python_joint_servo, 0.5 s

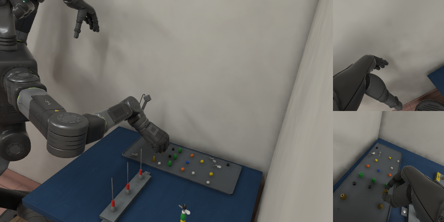R joints 89 84 -96 121 -138 73 -66, 456 -437 73, 27 16 -95, 50 -87 0, 2, tips 15 34 124, 16 58 126, 6 45 65, -10 41 58, -21 41 52. L joints 161 -11 -92 72 119 -115 104, 300 -96 468, 1 10 -99, -85 -52 -6, 96, tips 15 12 123, 21 -106 124, 4 -106 125, -13 -107 122, -28 -104 102. Torso joints 241. Base. Camera -30 -1172 693, 50 74 -45, 84 -54 6
right.servo_j([1.553, 1.460, -1.676, 2.103, -2.411, 1.271, -1.155])
right.gripper.move(0.002)
right.move_thumb(0.015, 0.034, 0.124)
right.move_index(0.016, 0.058, 0.126)
right.move_middle(0.006, 0.045, 0.065)
right.move_ring(-0.010, 0.041, 0.058)
right.move_little(-0.021, 0.041, 0.052)
left.servo_j([2.807, -0.185, -1.609, 1.254, 2.070, -2.010, 1.823])
left.gripper.move(0.096)
left.move_thumb(0.015, 0.012, 0.123)
left.move_index(0.021, -0.106, 0.124)
left.move_middle(0.004, -0.106, 0.125)
left.move_ring(-0.013, -0.107, 0.122)
left.move_little(-0.028, -0.104, 0.102)
torso.move(0.241)
base.move(0.000, 0.000, 0.000)

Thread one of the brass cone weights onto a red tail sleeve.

right.servo_j([1.682, 1.733, -1.482, 2.265, -2.179, 1.433, -1.383])
right.gripper.move(0.000)
right.move_thumb(0.016, 0.042, 0.122)
right.move_index(0.017, 0.051, 0.124)
right.move_ring(-0.010, 0.042, 0.057)
